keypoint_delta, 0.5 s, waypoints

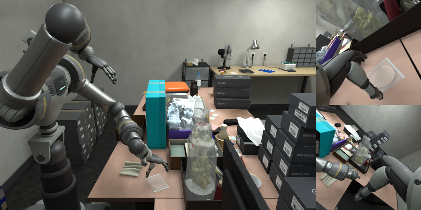R -237 230 884, 0 100 0, 100 0 -2, 81, tips 13 -10 103, 18 89 104, 3 90 105, -11 90 102, -24 88 86. L -14 711 877, 0 100 1, -91 0 -41, 81, tips 13 16 100, 18 -94 101, 3 -95 103, -11 -95 99, -23 -93 82. Camera 773, -1 36 93, 100 2 0

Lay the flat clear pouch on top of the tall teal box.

R500500500 L495556497503500499502498501t500500500i500500500m500499500r500499499l499500500
